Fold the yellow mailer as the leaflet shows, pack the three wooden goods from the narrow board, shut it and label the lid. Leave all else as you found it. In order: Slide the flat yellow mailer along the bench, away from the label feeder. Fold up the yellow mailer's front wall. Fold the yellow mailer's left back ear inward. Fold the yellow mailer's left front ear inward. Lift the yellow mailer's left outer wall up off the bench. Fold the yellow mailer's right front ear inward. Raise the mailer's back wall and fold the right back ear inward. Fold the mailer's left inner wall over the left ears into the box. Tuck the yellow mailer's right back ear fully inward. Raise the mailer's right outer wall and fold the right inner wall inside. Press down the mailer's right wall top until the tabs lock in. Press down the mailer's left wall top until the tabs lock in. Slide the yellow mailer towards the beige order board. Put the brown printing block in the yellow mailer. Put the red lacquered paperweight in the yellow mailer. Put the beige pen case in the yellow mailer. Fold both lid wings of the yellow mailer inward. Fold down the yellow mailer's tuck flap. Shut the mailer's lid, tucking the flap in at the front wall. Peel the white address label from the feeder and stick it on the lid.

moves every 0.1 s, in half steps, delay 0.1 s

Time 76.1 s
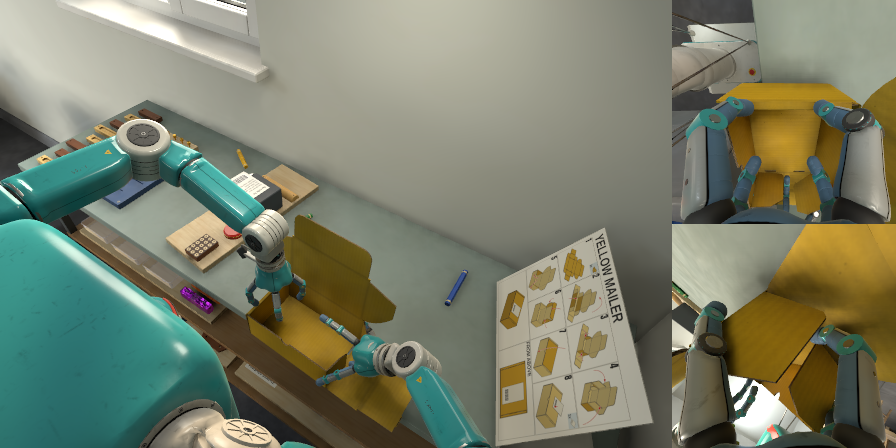C546 R513710362440565547440502420126t500421620i544500623m500587616r402500606e555645271 L476699385504600495483506598084t500549623i550500622m500452623r451500623e413621419

L497536501
L497538501
L497540501
hold
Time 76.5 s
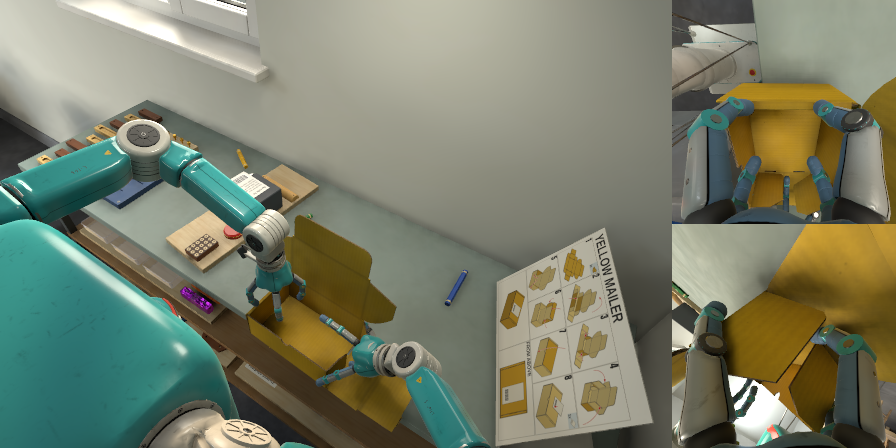C546 R513710362440565547440502420126t500421620i544500623m500587616r402500606e555645271 L476699385504600495483505598084t500549623i550500623m500452623r451500623e413621419

hold
Rt500503502i511500501m500498501
Rt500504502i514500500 Li495500504
Ri517500499
Ri519500498
Rt500502501
Lt500497500
hold
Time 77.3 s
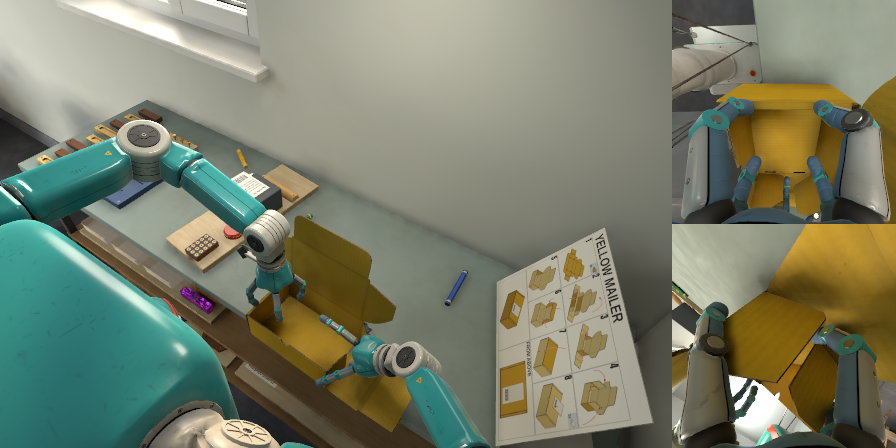C546 R513710362440564547440502420126t500422621i544500622m500588615r402500606e555645271 L476699385503600495483505598084t500549623i549500623m500452623r451500623e414621419

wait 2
L499510502500500496500t500507501i504500503m500491500r491500500e496498503
L504484497500500500500t500517500i515500502m500483500r483500500
L521474486505500498500t500524499i528500498m500477500r477500500
L536480474509500500500t500517499i521500497
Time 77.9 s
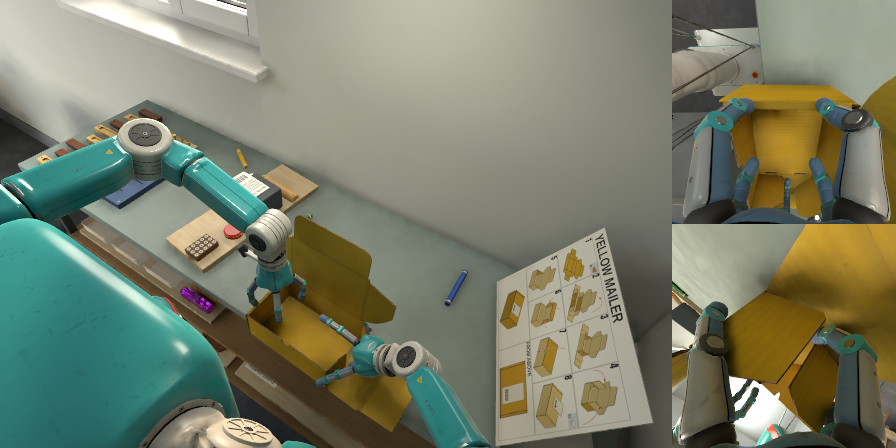C546 R513710362439564546441502420126t500422621i544500622m500589615r402500606e555645271 L476698385501600495483505598097t500556624i553500626m500445624r444500624e414620418

L539518473508500502500i510500497
L532554478t500502500
R500508500 L517578489
L505586496
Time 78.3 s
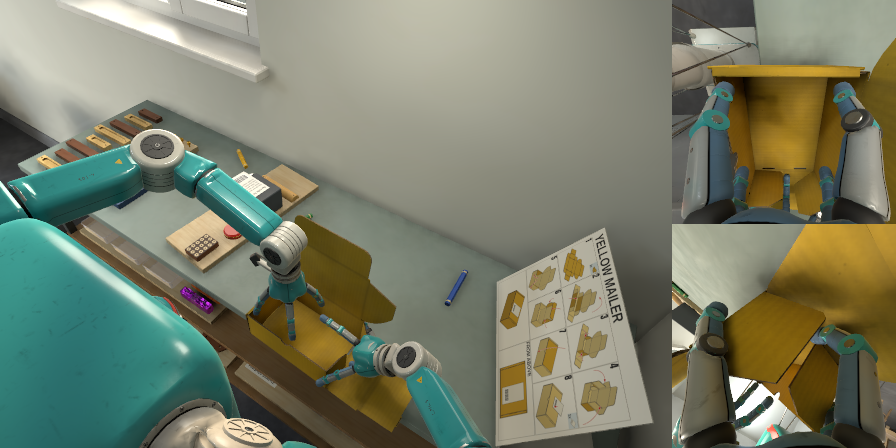C546 R513710362439564547440502420126t500422621i544500622m500588615r402500606e555645271 L483701380499600500483500599126t500573623i572500623m500427623r427500623e422623410

L500576500e506544485
L499558502
L500542500
R501506498 L500532500
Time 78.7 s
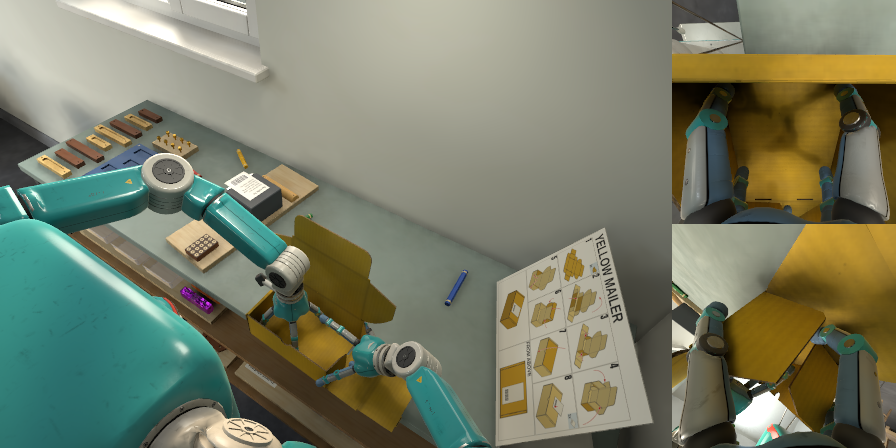C546 R513710362439565547440502420126t500422621i544500622m500588615r402500606e555645271 L484717379500600500483500599126t500573623i572500623m500427623r427500623e424633407

R507502495 L500518500
R515492490 Li499500501
R534472475 Lr501500500
R550452461498502499500i503500502m500499501
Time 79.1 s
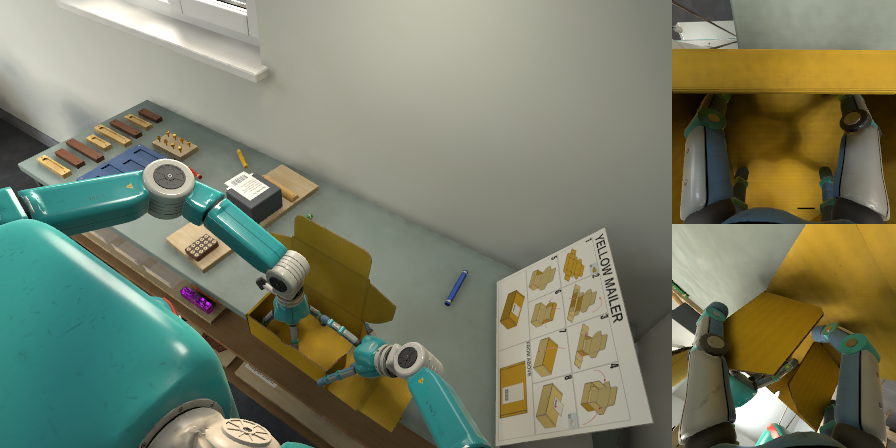C546 R514709361440565547440502420126t500422621i549500622m500585618r402500606e555644270 L484719379500600500483500599126t500574623i574500622m500426623r427500623e424635406

R562446456493502492500i494500502 Lt500498501i498500501
R565450458483504482500i491500502m500502499 Lm500502500
R571456461475506471500 Lm500502501
R573464460468506463500i497500500 Li497500502r501500501
